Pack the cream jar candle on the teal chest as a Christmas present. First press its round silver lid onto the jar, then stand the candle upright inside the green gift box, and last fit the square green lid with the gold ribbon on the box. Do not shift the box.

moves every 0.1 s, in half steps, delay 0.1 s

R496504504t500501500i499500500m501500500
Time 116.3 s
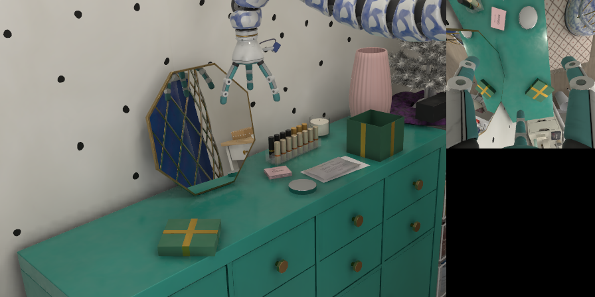C521 R507614637501600501495501400142t500418647i571541647m429541647e560554608

R503504516500502502500t500512500i490494500m510494500
R515502533504504504500
R537502557507508507500t500511499i491495499m509495499e580504553
R559502583511512509500t500507499i493496499m507496499
R580502605515516511500t500506500i496498500m504498500
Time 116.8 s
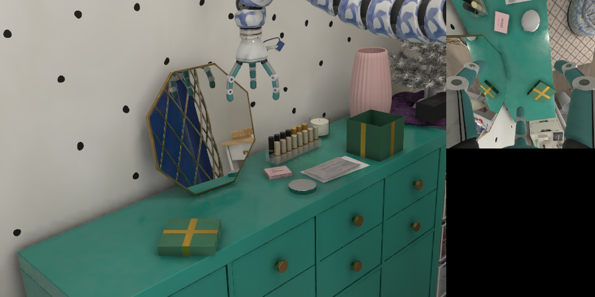C521 R510614642499600503493503400122t500431647i560534647m440534647e564554610

R593500620519518514500t500500501i499499500m501499500
R600500629521518514500t500505502i485491501m515491501
R605500635521518516500t500501500i498499500m502499500
R605500637521518516500t500505500i492496501m508496501
R609502639521520516500t500499499i506504499m494504499
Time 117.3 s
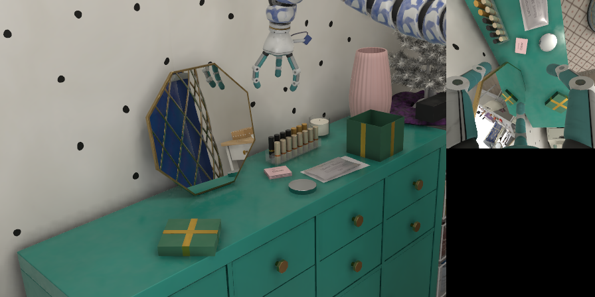C521 R529613665492598517481515403103t500437648i550529647m450529647e587557624

R603498641523520516500
R599498644523520516500i505503499m495503499
R590502646521520516500
R576502647521518516500
R566502648521518516500
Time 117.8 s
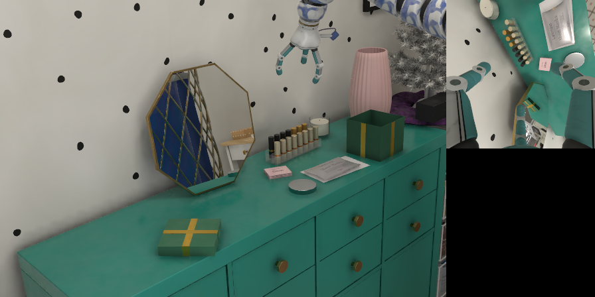C521 R549613692485594532467526409111t500436647i555532647m445532646e609561635

R559500657523518516500
R555500663523520516500
R552500671525520518500
R553502667523520516500
R549498657e519526558
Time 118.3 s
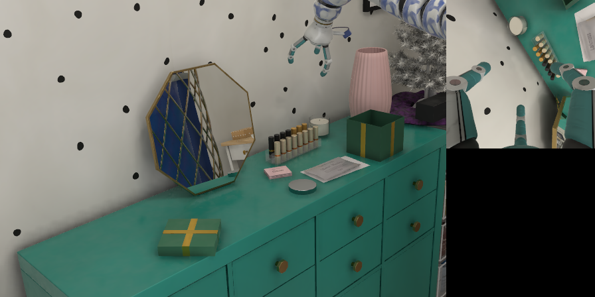C521 R561613721481587546453533418111t500436647i555532646m445532646e614564640

R544496644e509512565
R545500638e506504575
R542492644e501490582
R537492633e500476580
R531492611e507470565
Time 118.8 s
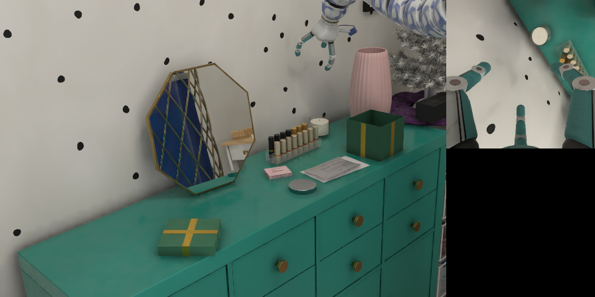C521 R569614746480584551449535422111t500436647i555532646m445532646e609565651

R524494580
R514498549
hold
hold
hold
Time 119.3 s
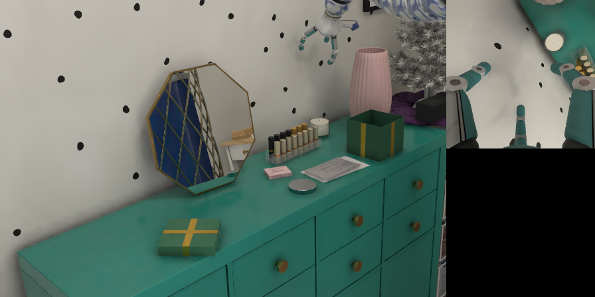C521 R573612758480583552448536422111t500436647i555532646m445532646e606559661

R496504506
hold
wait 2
R497506508
R497508512
R497508512
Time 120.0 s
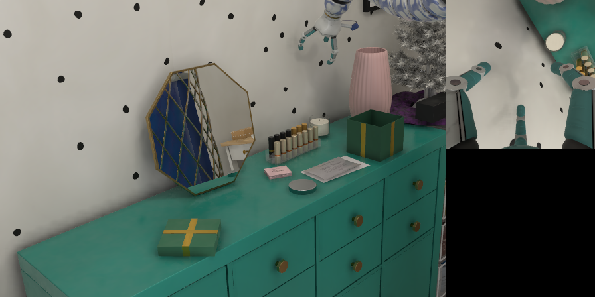C521 R573612758480583552448536422111t500436647i555532646m445532646e606559661

hold
hold
R500506506
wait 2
R500506506
R500514506e527520492
R500526506e527530492
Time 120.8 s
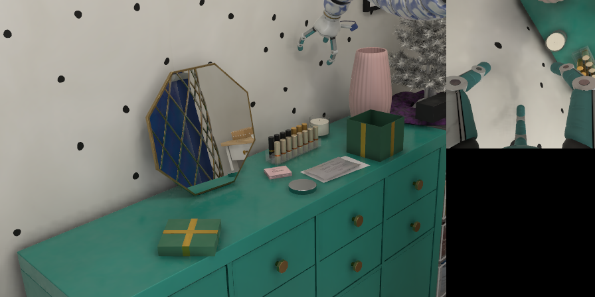C521 R573613759480583552448536422111t500436647i555532646m445532646e605559661

R500540506e527546492
R499554508e527558492
R499566508e527572492
R499578508e527578492
R500582506e527580492
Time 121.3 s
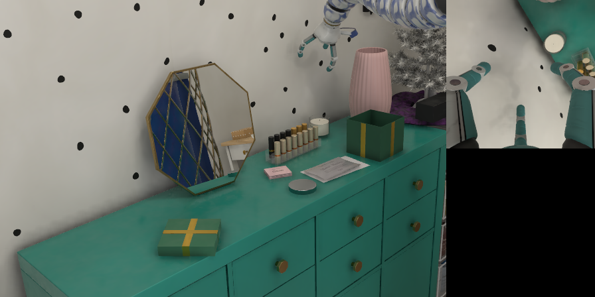C521 R573620759480583552448536422111t500436647i555532646m445532646e605566661

R500580506e527580492
R500574506e527578492
R500570506e527574492
R500570506e527574492
R500568506e527574492
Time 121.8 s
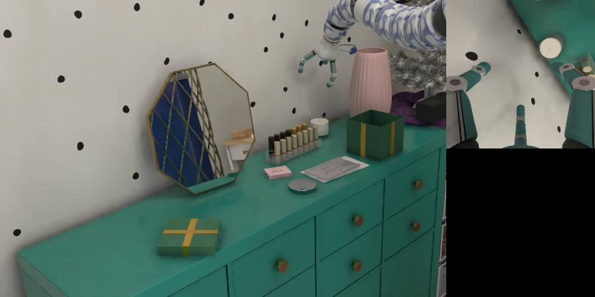C521 R572634759480583552448536422111t500436647i555532646m445532646e605579661

R500568506e527574492
R502568506e527572492
R502570506e525572492
R500568506e525572492
R500568506e525572492
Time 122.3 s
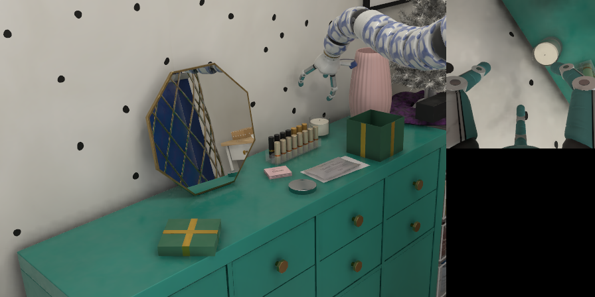C521 R573646759480583552448536422111t500436647i555532646m445532646e605591661

R500568506e525574494
R500568506e525572494
R500562506e525570494
R500552506e525562494
R500538506
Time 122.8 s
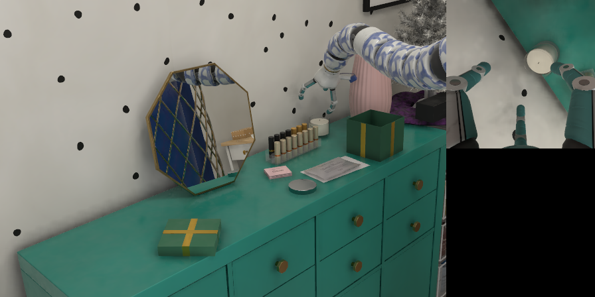C521 R573658759480583552448536422111t500436647i555532646m445532646e605604661

hold
hold
hold
R500510504t500502500i499499500m501499500
R502522502t500507500i495497500m505497500
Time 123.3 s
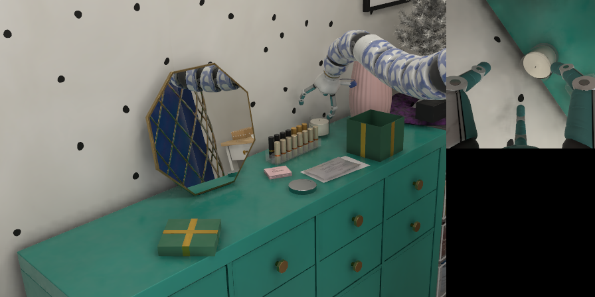C521 R573662759480583552448536422111t500436647i555532646m445532646e605609661

R504534498t500506500
R506548498502502500500i496497500m504497500
R508556499
R506560500i499499500m501499500
R504562502t500498500i497499500m503499500
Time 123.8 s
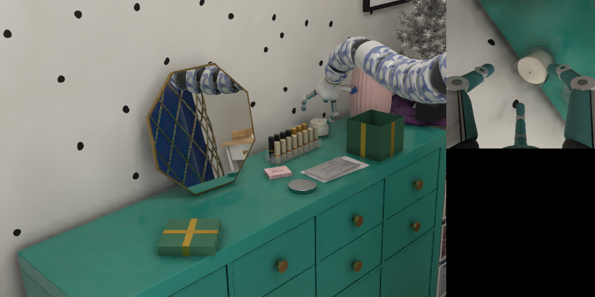C521 R573669758480583552448536423099t500442647i550529646m450529646e606612660

R502562504t500505500i489494500m511494500
R502562504t500502500i496498500m504498500
R502558504t500501500i502501500m498501500
R502550506
R500534506
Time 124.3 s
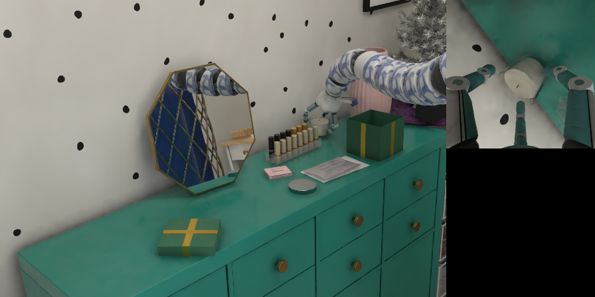C521 R574679757480583552448536423092t500444647i546527647m454527647e606617659

R500524506
hold
Rt500506500i495497500m505497500
Rt500512500i489494500m511494500
Ri489494500
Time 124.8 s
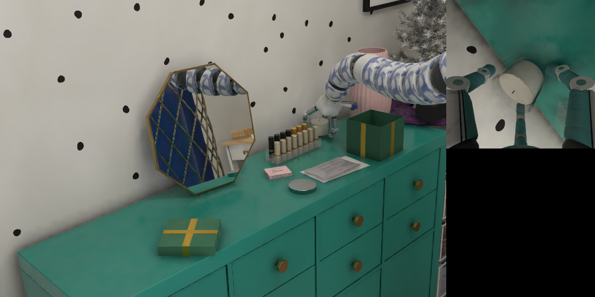C521 R574682758480583553448537423091t500446647i546527646m454527646e605618659

Rt500511500i490494500m510494500
Rt500502500i496497500m503498500
Rt500509498i488492498m512493498
Rt500517497i480487495m521488495
Rt500520496i477486494m524487494
Rt500519496i478487494m523487494
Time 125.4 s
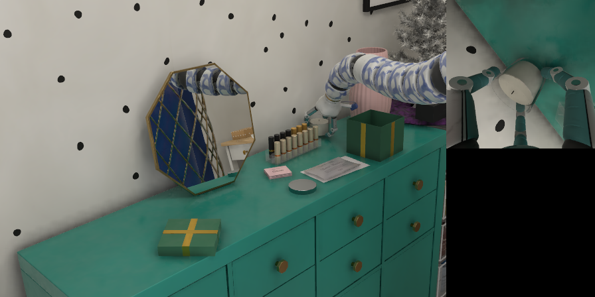C521 R574682758480583553448537423077t500452647i540523647m460523647e605618659

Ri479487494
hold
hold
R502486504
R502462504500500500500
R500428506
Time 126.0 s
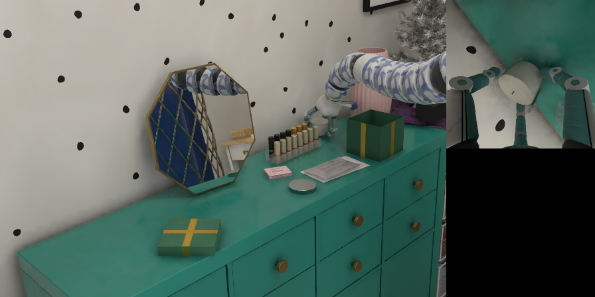C521 R574682757480583552448536423075t500453646i539522646m461523647e605618659

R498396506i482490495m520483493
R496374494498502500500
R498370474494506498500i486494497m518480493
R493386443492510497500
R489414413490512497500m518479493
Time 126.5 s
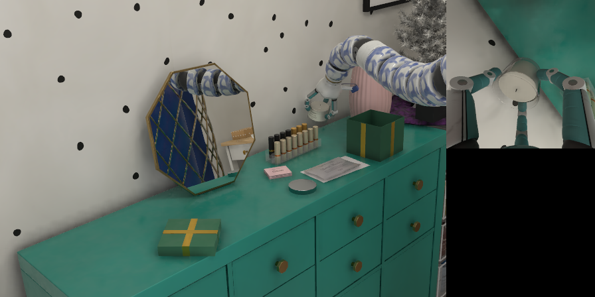C521 R574663756481583552447536423070t500455646i534519645m463525646e608612659

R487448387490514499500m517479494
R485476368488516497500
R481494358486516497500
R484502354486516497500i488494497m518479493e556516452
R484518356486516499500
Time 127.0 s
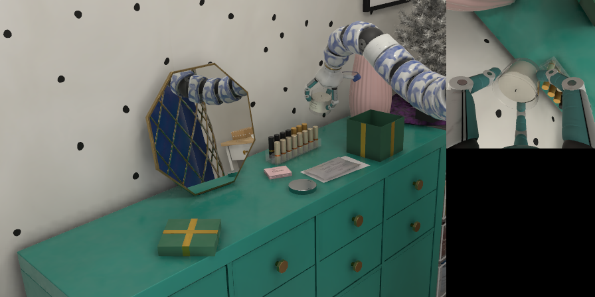C521 R572652735487587548441532426070t500454646i532519646m461524647e614614650

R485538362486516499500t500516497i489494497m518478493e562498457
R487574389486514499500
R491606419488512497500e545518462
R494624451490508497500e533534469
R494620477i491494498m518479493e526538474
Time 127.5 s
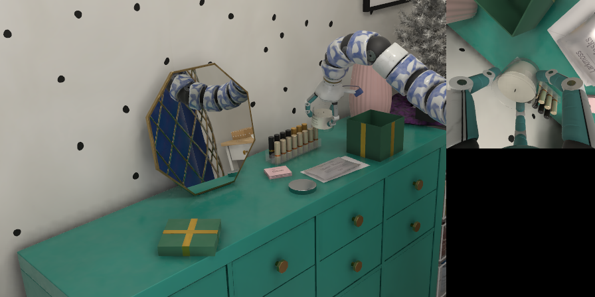C521 R570660710492590542434527430070t500453646i532519646m460522647e621619641

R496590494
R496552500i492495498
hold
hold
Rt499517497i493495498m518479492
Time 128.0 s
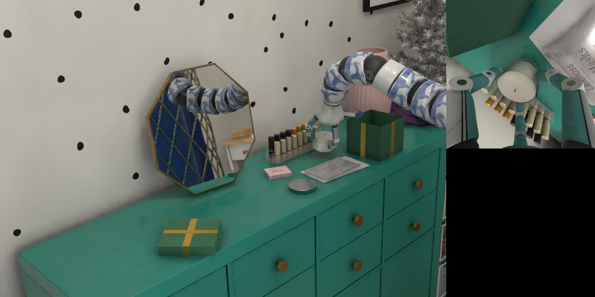C521 R570676707494591540433526431070t500453646i532519646m460522647e621626637

hold
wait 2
Rt499517497i494496499
R500500502
hold
hold
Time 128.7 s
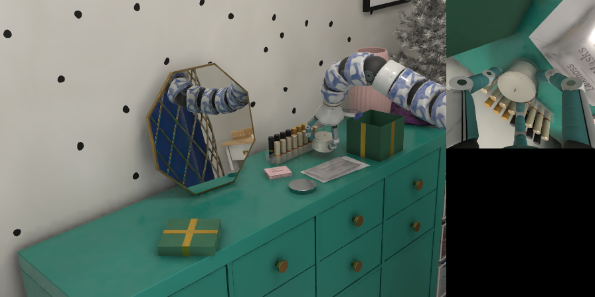C521 R570677707494591540433526430070t500453646i532519646m460522646e621626637

Rt499517497i495496498
hold
hold
R496506504494502500500
R492510503486502497500
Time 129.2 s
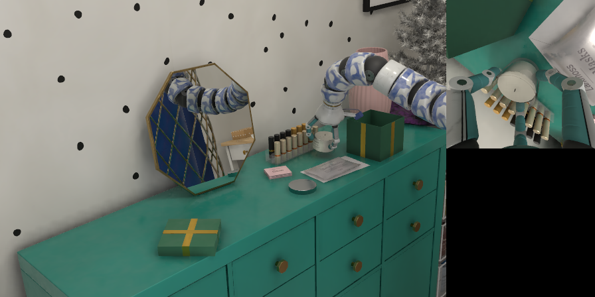C521 R570676706494591540433526431070t500453646i532519646m461522646e621626637

R490514505480500494500
R490514503478500494500
R492518501480500494500
R496524500486500495500t499513498i496497499m514484495
R494518502492500497500t500505500i499499500m505495499
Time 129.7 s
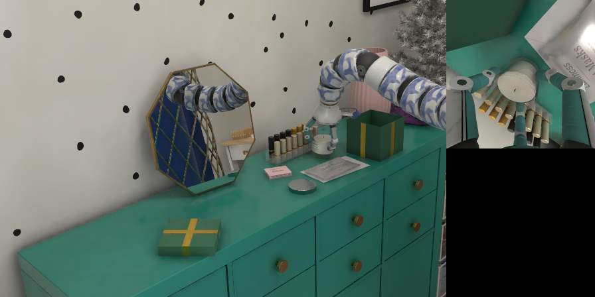C521 R569679706496595530433520428070t500453646i532518646m461522646e615624640

Rt500499500i501501500m499500500
Rt500497500i503502500m497501500
Rt500495500i504502500m496502500
Rt500489500i514508501m492504500
Rt500494500m492505500
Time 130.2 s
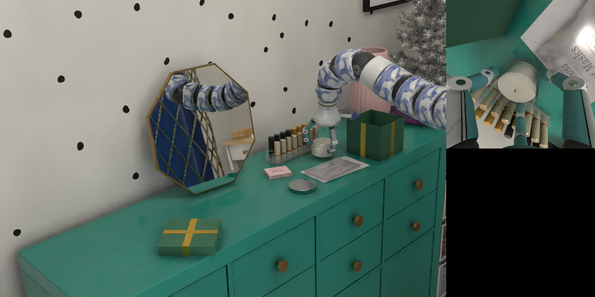C521 R569681706498596526434518427077t500450647i535520646m458524647e612623640

Rt500498500m496503500
hold
hold
hold
hold
R498482506
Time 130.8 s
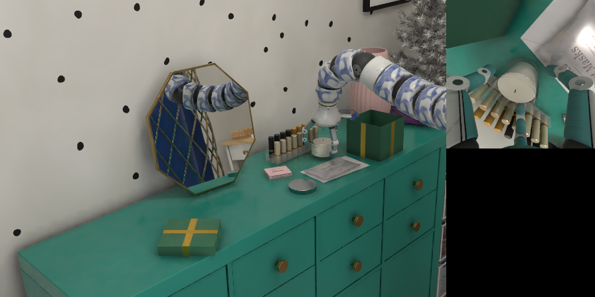C521 R569681706498596526434518428095t500444647i547527647m451528647e612623640

R498458504
R496422500
R489400487t500495500i505503500m497502500
R472410448e528442500
R454440402498498498500t500496500
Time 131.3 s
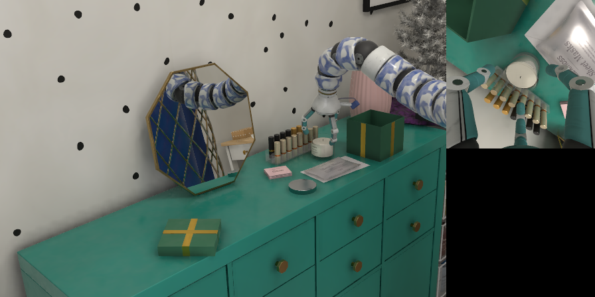C521 R568668705497596527433518428099t500442647i549528647m450529647e613618642

R439476365492486495500e522468474
R430496346485472493500
R427508342479460492500m499500500e500452470
R425514339475454492500e490452473
R432516352477456492500e490458473
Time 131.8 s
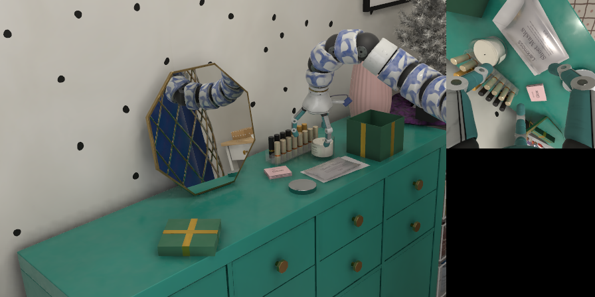C521 R556663679497598521445516418104t500440647i552530647m448530647e613613637

R452514396482470495500e495472486
R473510442e506480496
Re512486501
R492506495
hold
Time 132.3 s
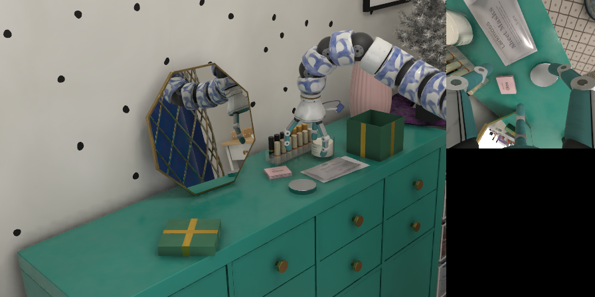C521 R550664662497599512459510409104t500440647i552530647m448530647e610609633

hold
R496504504
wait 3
R494504502
hold
hold
R496504504
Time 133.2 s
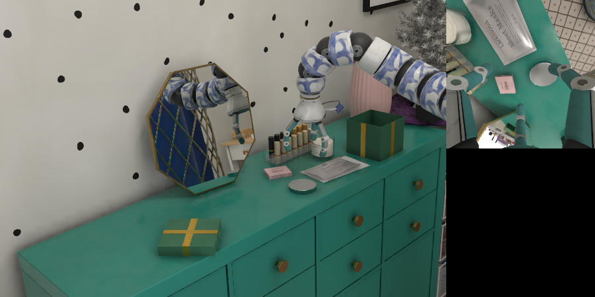C521 R549664662497599512459510409104t500440647i552530647m448530647e609609633

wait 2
R496500504
R496490504e520470506
R496472504e519450508
R498452504e522432506
R498438504e520418506
R498426504e521410508
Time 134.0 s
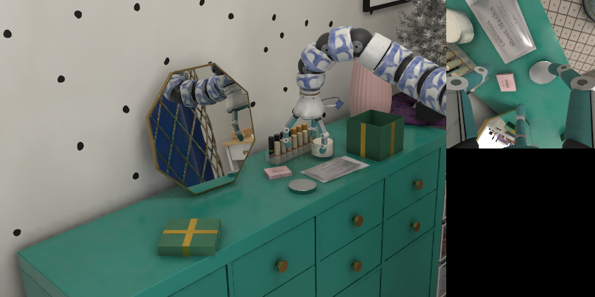C521 R549660662497599512459509409104t500440647i552530647m448530647e609605633

R496426504e519412508
R496430504e519416508
R496436506e519420508
R496444504e520424506
R496454504e520432504
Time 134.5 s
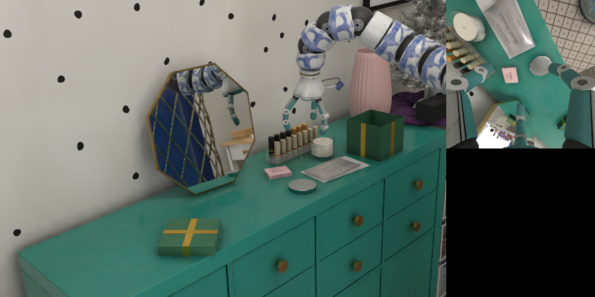C521 R549646662497599512459510409104t500440647i552530647m448530647e609591633

R496472504e520450504
Re522466506
hold
hold
R490516495498498500500
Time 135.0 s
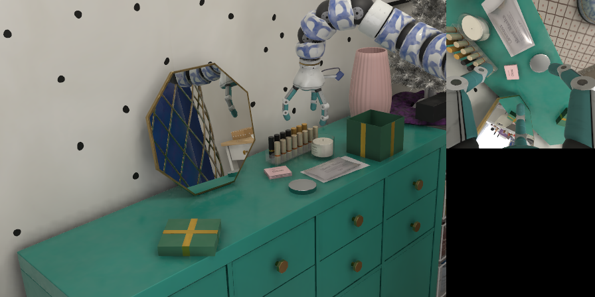C521 R549640662497599512459509409104t500440647i552530647m448530647e609584633

R487534485496498500500
R480562470492498499500
R475586460490500499500
R472606452488500497500
R470618447488500497500
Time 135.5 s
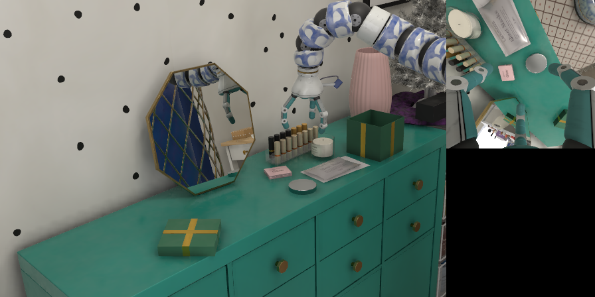C521 R547647658498600508460507409104t500440647i552530647m448530647e607589631

R472622452488498497500
R475616460488498497500e494570475
R484598473e502558480
R487576483e509540487
R493548493
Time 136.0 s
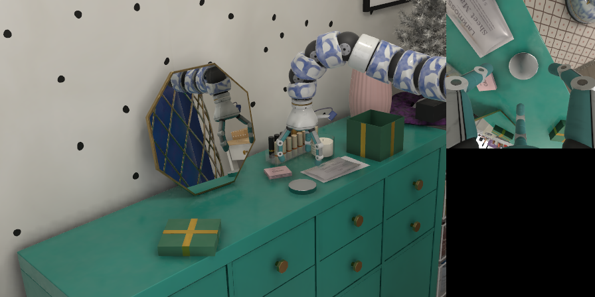C521 R543669648500600500461500408104t500440647i552530647m448530647e602603625

hold
R496510504
hold
hold
R496522504t500505500i496498500m504498500
R496540504
